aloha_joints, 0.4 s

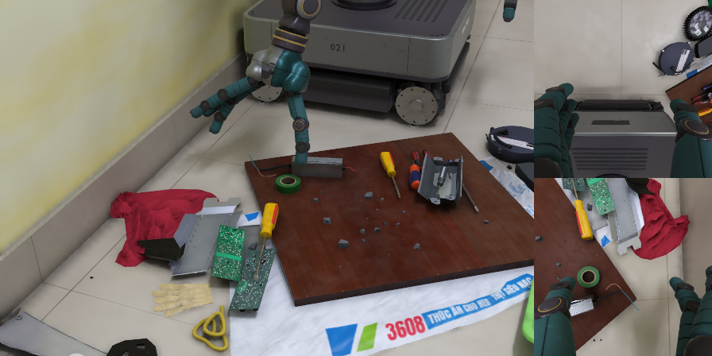R joints 104 101 16 68 16 -37 49, -61 -714 134, -18 -40 -90, -98 0 20, 202, tips 0 -119 232, 37 164 206, 0 117 234, -37 164 207. L joints -8 96 0 96 67 -22 33, 449 -45 338, 0 0 -100, 0 -100 0, 202, tips 0 120 232, 37 -117 234, 0 -117 234, -37 -117 234. Torso joints 22. Camera 573 -2116 963, -34 78 -52, 92 39 -3
[-0.143, 1.670, 0.006, 1.678, 1.176, -0.382, 0.573, 1.00, 0.000, 0.120, 0.232, 0.037, -0.117, 0.234, 0.000, -0.117, 0.234, -0.037, -0.117, 0.234, 1.820, 1.765, 0.282, 1.189, 0.275, -0.639, 0.853, 1.00, 0.000, -0.119, 0.232, 0.037, 0.164, 0.206, 0.000, 0.117, 0.234, -0.037, 0.164, 0.207, 0.022]

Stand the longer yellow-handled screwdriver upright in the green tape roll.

[-0.143, 1.669, 0.007, 1.679, 1.174, -0.384, 0.575, 1.00, 0.000, 0.120, 0.232, 0.037, -0.117, 0.234, 0.000, -0.117, 0.234, -0.037, -0.117, 0.234, 1.884, 1.854, 0.394, 1.109, -0.068, -0.576, 0.999, 1.00, 0.000, -0.119, 0.232, 0.037, 0.164, 0.206, 0.000, 0.116, 0.235, -0.037, 0.164, 0.207, 0.022]
